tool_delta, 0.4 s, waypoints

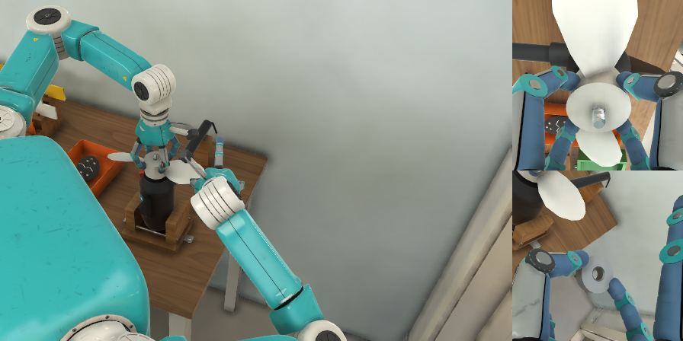R -3 772 806, -2 56 83, 100 0 2, 27, tips 0 -20 122, 83 0 119, 0 21 122, -83 0 119. L -149 856 946, -1 100 1, 52 1 -85, 46, tips 0 31 121, 30 0 122, 0 -29 122, -30 0 122. Base. Camera 1877, 7 67 74, 100 -10 0

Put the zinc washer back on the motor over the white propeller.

R500500500500500500485t500516492i502500498m500475486r497500498 L499499514500500500485t500481491i465504480m500534481r535504480
